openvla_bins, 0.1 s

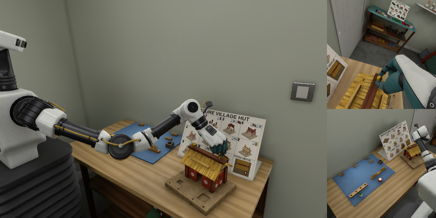R 233 181 853, 24 85 47, 66 21 -72, 2, tips 15 35 124, 16 60 125, 6 45 63, -10 43 56, -22 42 51. Base. Camera 665, -5 -94 -33

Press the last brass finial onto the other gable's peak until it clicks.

128 129 128 128 128 128 0 128 128 128 128 128 128 128 128 128 128 128 128 128 128 128 128 128 128
